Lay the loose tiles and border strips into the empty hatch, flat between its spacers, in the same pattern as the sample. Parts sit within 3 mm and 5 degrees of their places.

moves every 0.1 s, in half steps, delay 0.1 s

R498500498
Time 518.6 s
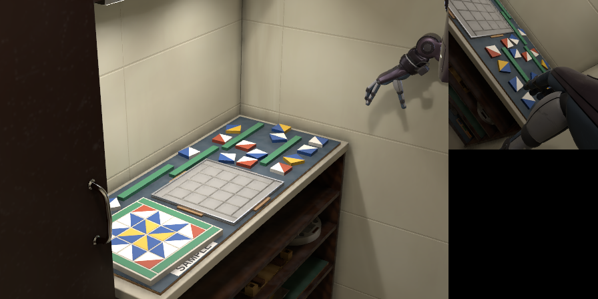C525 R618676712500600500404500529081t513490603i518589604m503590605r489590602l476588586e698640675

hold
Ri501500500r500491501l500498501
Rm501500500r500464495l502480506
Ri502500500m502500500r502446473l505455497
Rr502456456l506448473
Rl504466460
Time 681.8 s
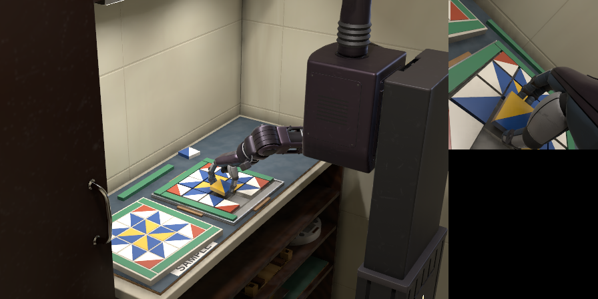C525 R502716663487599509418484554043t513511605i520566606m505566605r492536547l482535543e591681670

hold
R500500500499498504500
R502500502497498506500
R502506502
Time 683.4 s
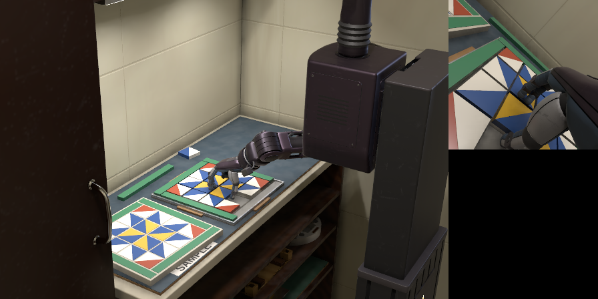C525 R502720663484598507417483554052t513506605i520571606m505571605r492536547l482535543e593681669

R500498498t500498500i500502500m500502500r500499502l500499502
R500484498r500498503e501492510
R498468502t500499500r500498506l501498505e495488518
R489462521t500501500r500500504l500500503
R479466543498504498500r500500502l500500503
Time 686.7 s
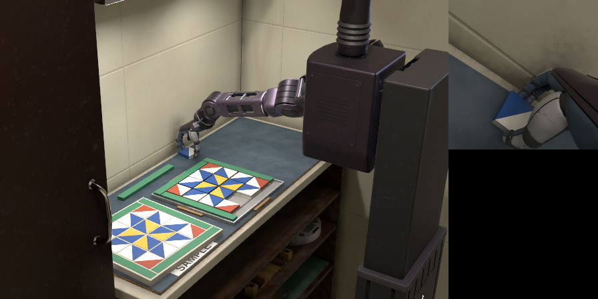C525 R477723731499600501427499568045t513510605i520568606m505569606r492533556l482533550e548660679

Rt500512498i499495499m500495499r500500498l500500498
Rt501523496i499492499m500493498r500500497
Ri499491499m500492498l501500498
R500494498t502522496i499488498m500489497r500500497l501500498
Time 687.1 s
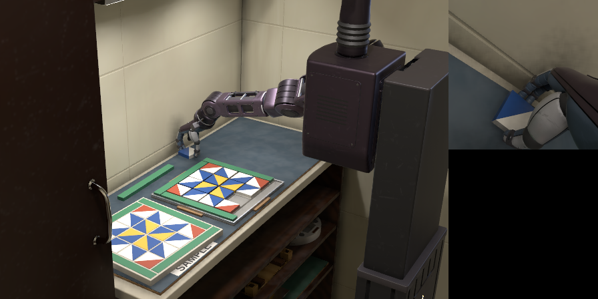C525 R477723731499600501427499568043t513512604i520567605m505567605r492533554l482533549e548660679

R500482498i499487498
R501466494r500500498l500500498
R511460477m500489498r500500498l500500498
R523462455502498502500e573518525
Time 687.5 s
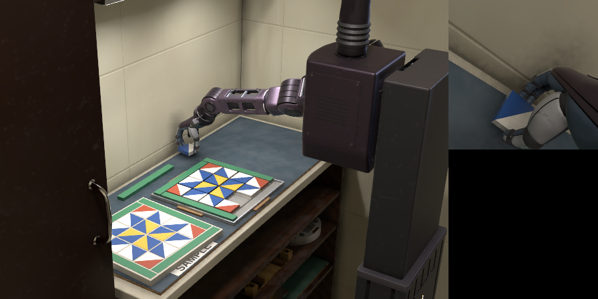C525 R477719730499600501427499568043t513511604i520567605m505567605r492533551l483533546e550660680

R540466423504496503500r500500498l500500498
R551472398503494505500
R557482385503492505500
R558494381503492505500r500501499l500501499
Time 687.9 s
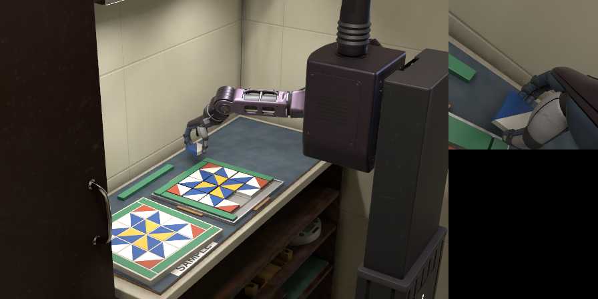C525 R484713715496600504425495566043t513511604i520566605m505567605r492533549l482533544e567665684

R558500381503492505500
R558500383501492504500
R558500383501492504500
R558502381503492505500i499489499r499501499l500501499e556518480
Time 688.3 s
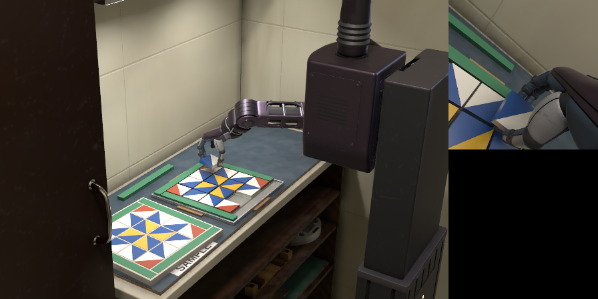C525 R496712691493600506422490562043t513511604i520566605m505567605r492534548l482534543e583671681

R558502383503492505500
R555502385503492505500
R550506396501492504500
R543508411502494502500r500501499
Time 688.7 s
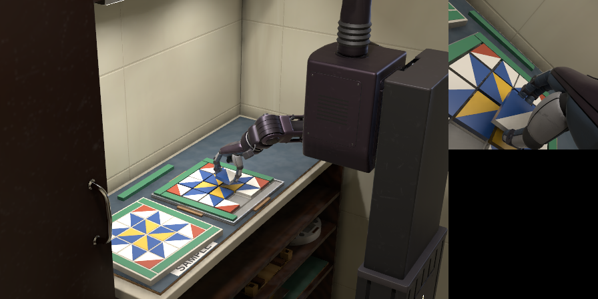C525 R506712669488599509419485557043t513511604i520567606m505567605r491535547l482535543e594675676

R531512438502496500500
R518514458500496500500
R509518477500498500500
R504520488
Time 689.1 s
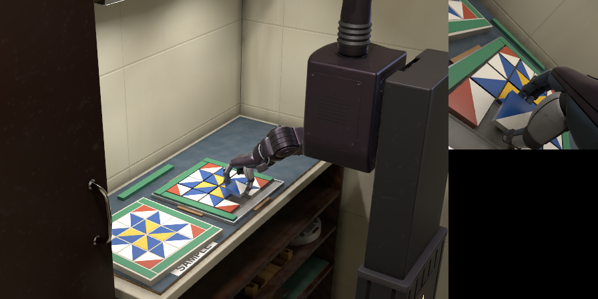C525 R512714657487599509418484555043t513511604i520567606m505567605r491536547l482535542e599679670

R501514494
hold
hold
hold
R500508500
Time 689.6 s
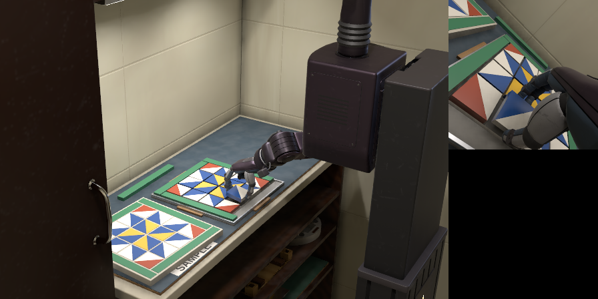C525 R513717656487599509418484555043t513511604i520567606m505567605r491536547l482535542e599680668

R500514500500498502500
R500516498
R500512498
R500508498
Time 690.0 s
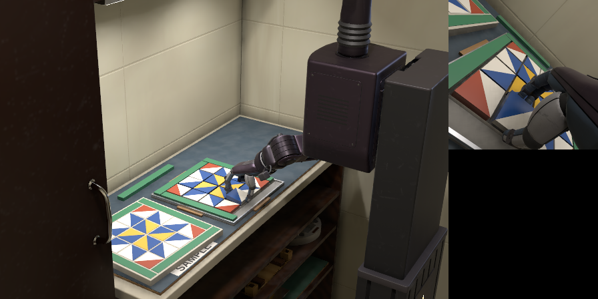C525 R513719656486599509417483554043t513511604i520567606m505567605r491536547l482535542e600680668

R500504498t501516498i500492499m499492499
Rt500506500i500497500m500497500
Rt500499500i500501500m500501500
Rt500497500i500503500m500503500
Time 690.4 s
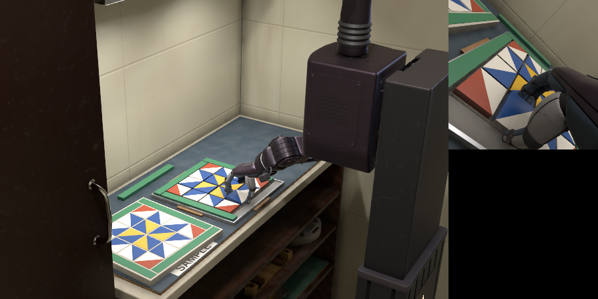C525 R513720656486599509418483554044t513511605i520567606m505567606r491536547l482535542e601680668

Rt500495500i500504500m500504500
hold
R498500498m500503500
hold
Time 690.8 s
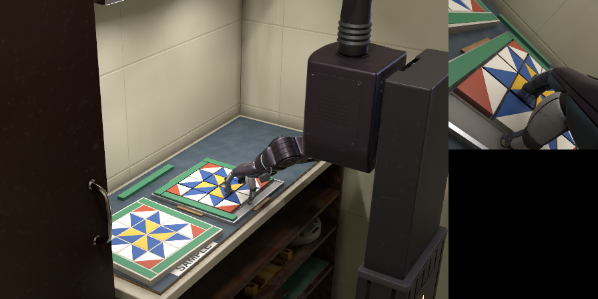C525 R513720656486599509417483554052t513506605i520571606m505571605r491536547l482535542e601680668

R498498498
R498484500m501503500
R494468501t500506500i500495500m500494500r500498509l501498508e490492515
R479462507498500498500t500512500i500489500m500488500
R455466516
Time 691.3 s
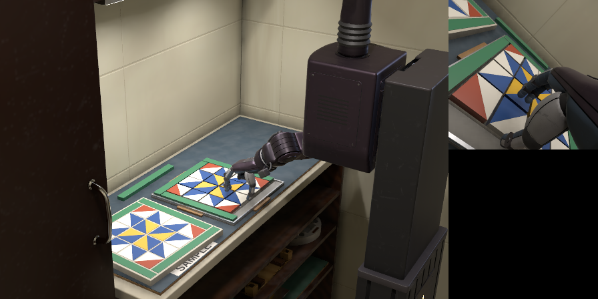C525 R512716656486599509417484554049t513508605i520569606m506570606r492534551l482533546e600679669

R421478531497500495500t500503499i500499499m500498499l500500502
R395490541497500493500t500510499i499495499m500495499r500500499l500500499
R382496547497500493500t500501500i500497500m500498500r500501500l500500499
R382498545497500493500t500509499i499492499m500493499r500500499l500500499e392488506
